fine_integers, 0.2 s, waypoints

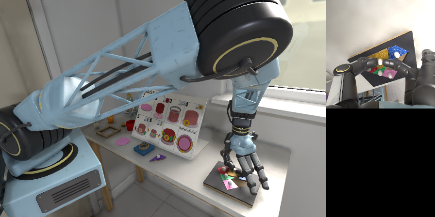R 652 -215 787, -8 -4 -100, -19 -98 5, 10, tips 0 -18 158, 30 113 166, 0 15 160, -30 113 166. Camera 102 -534 1326, 52 76 -38, 81 -58 -6
65201,-21461,78689,30794,-2920,-1250,977,0,-1846,15788,3034,11323,16610,0,1461,16037,-3034,11325,16557

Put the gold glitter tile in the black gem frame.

65209,-21472,78373,30794,-2921,-1241,0,0,-1732,15765,3034,11395,16535,0,1215,15936,-3034,11328,16552
